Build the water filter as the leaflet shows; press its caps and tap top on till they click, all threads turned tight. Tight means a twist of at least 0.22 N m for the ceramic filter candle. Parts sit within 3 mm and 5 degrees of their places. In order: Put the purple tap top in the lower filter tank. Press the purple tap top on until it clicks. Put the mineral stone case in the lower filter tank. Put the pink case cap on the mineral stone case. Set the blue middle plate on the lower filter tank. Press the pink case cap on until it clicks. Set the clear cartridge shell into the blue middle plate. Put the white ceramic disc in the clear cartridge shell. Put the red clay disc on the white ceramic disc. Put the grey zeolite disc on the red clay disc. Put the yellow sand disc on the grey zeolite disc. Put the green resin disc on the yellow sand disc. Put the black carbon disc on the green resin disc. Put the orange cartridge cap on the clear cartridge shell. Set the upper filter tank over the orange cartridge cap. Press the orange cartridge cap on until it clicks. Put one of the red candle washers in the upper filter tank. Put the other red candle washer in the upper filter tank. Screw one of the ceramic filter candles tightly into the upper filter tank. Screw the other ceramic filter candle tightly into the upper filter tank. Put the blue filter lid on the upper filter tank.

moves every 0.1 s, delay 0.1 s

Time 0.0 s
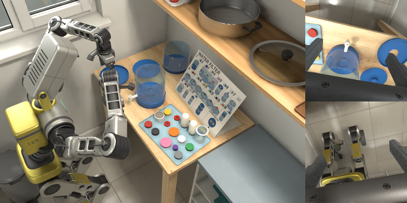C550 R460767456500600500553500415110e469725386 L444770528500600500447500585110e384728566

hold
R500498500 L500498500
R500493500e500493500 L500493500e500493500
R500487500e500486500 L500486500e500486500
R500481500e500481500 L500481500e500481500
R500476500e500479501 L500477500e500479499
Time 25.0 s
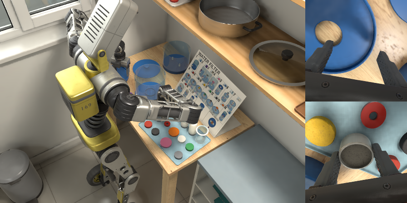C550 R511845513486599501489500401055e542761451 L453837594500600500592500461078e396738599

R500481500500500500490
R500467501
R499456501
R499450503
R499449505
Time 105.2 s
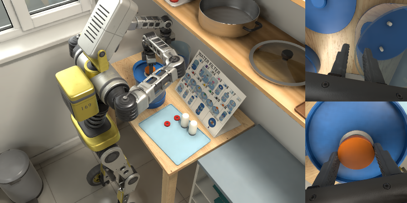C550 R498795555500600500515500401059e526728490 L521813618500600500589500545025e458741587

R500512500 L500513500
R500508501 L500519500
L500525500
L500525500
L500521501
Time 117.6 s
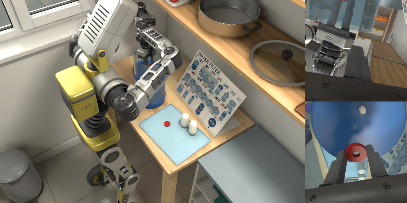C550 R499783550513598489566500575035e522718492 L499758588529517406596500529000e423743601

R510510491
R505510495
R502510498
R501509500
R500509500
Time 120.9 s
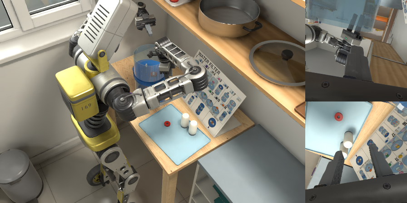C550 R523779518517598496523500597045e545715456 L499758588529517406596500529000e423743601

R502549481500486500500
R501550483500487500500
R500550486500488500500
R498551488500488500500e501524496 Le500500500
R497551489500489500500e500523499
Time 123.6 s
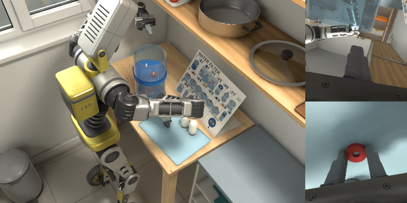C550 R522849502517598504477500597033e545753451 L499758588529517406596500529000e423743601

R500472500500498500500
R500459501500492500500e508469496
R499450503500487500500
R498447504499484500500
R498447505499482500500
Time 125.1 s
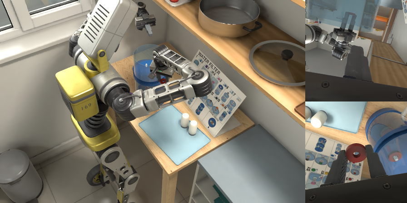C550 R514774516506599516406500534032e546707446 L499758588529517406596500529000e423743601

R481470537500475500500e487489533 L500500501
R479480542500476500500
R479497545501477500500
R480514545501478500500
R484528541501480500500
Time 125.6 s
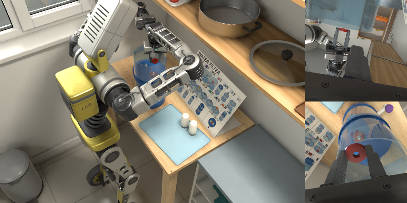C550 R503760538498599516401500488032e538704465 L499758588529517406596500529000e423743601

R487536536501482500500
R490539529501484500500
R492536523501487500500
R496528516501491499500
R498518510501495499500
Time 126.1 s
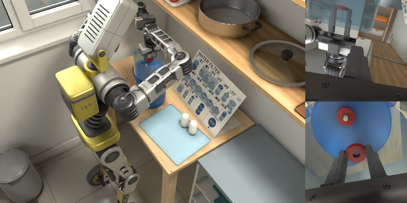C550 R496778556492599515410499456032e531717483 L500758588529517406596500529000e423743601

R499509505500498500500
hold
hold
hold
R497505507
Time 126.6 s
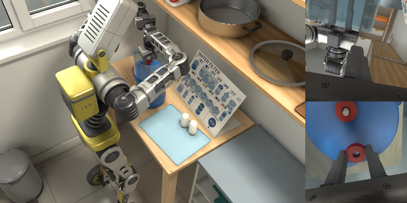C550 R495783559492599515412500452032e530720485 L499758588529517406596500529000e423743601

R493509513
R493511511
R496510506
R499509502
R500509501
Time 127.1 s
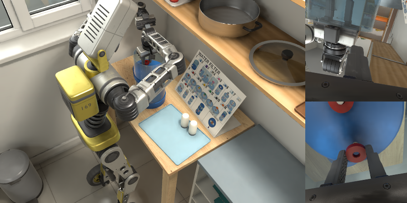C550 R493788563492599515412500452032e526723490 L499758588529517406596500529000e423743601

R500510500
R500511500
R500511500
R500510500
R500506500
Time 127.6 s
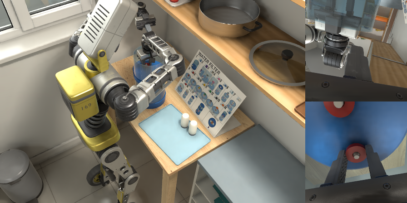C550 R493793564492599515412500452032e526726490 L500758588529517406596500529000e423743601

hold
hold
R500502500500500500512
hold
hold
hold
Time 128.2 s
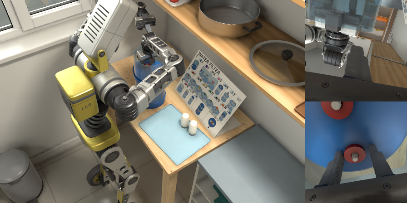C550 R493794564492599515412500452044e526727490 L499758588529517406596500529000e423743601

R500494499
R501480499
R505465495500497500500
R510456487499494499500
R515453479498493499508
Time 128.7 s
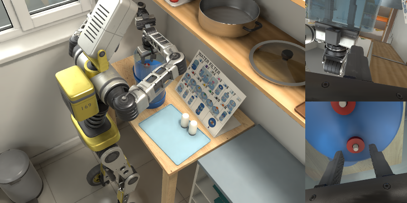C550 R494783562492599515414500450044e527723489 L499758588529517406596500529000e423743601

R518455474498492499500
R521461469498490499500
R524468463498489499500
R526478459498489499500
R528492455497489498500e520494460
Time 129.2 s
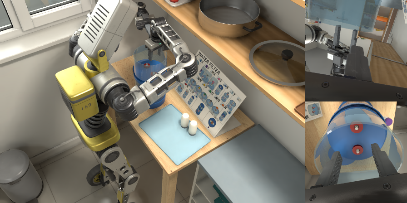C550 R506762545492599510424500435052e536711474 L499758588529517406596500529000e423743601

R528507456497488498500 L502501493
R527521459498488498500 L506502481e495510499
R527532464498488498500 L508504473e494516498
R526538469497488498500 L508505471e495517497
R525542473498489498500 L506507479e497514497
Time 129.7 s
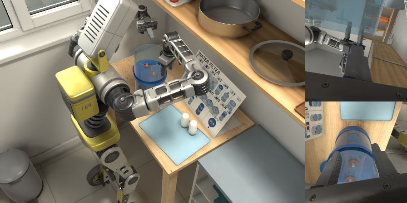C550 R521771522494600505441500419052e546714453 L502760579529517406596500529000e421747600

R524544475498489498500 L503510490e500512497
R524545477498489498500 L501510497e500510497
R524545479499489498500 L500508499e501507498
R524545481499490498500 L500507500e501506498
R524546482499491497500 L500508500e502506498
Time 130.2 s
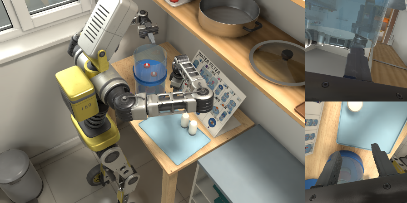C550 R534796509497600501459500409052e550726440 L503763575529517406596499529000e421753599

R523544483499492498500 L501509500e501506498
R521540485500493499500 L501510499
R517532489500495499500
R513523492
R508513496
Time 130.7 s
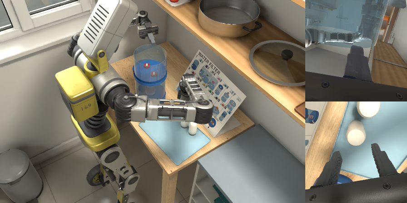C550 R545817501500600500472500404052e550737434 L503763575529516406596499530000e421755598

R503505499
hold
hold
R501509500
R501519500
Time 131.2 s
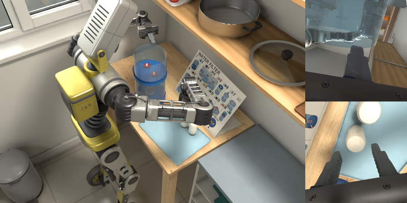C550 R546819500500600500471500404052e550738433 L503763575529515406596499530000e421755598

R500523501
R500523501
R501522501
R501519500
R500511501
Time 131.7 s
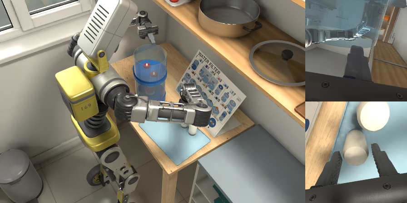C550 R546831500500600500471500404052e549744435 L503763575529515406596499529000e421755598

hold
hold
R501500500
hold
hold
R500500501500500500460
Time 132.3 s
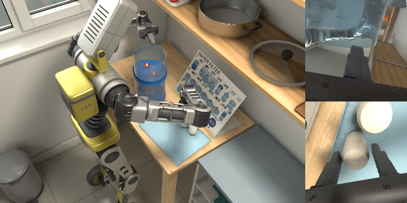C550 R546833500500600500471500404052e549746436 L503763575529515406596499529000e421755598

R500500501500500500460
R501500500500500500460
R501501500500500500490
R501493501500499500490e501494500
R500480501500497500490e502487498
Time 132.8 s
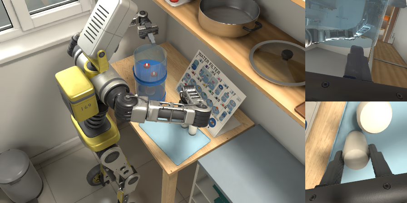C550 R546833500500600500471500404043e549746436 L503763575529515406596499529000e421755598

R499465502500493500500e503480494
R496454502500488500500e503475493
R493448503499484500500
R490447505499481500500
R488449507500479501500
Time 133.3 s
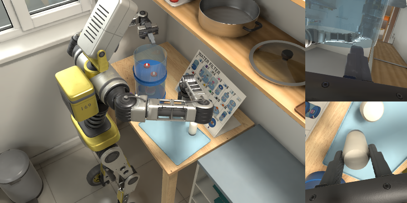C550 R544813501501600500489500401043e550734433 L503763575529515406596499529000e421754598

R487450509500478501500
R485450510499478500500
R483451512499477500500
R482452515500475500500e496475515
R481453517500474501500
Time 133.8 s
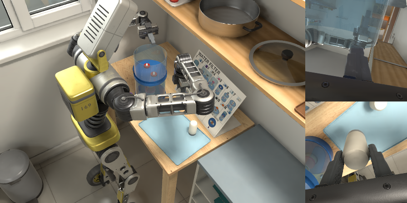C550 R536784505500600500531500405043e550722435 L503763575529515406596499529000e421754598

R480455519500474501500
R479457521500475500500
R478458524500475500500
R477460526500474500500
R476464530500475500500
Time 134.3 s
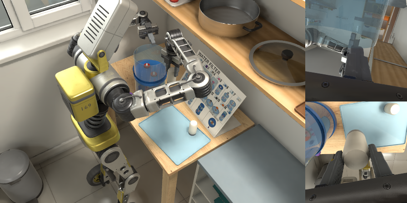C550 R524759516500600500573500431043e546710448 L503763575529515406596499529000e421755598

R475467534500476500500e481482537
R474475538500476500500e478486540 L500510500
R473484542500477500500e475492543
R476501542500479500500
R481521538501480500500
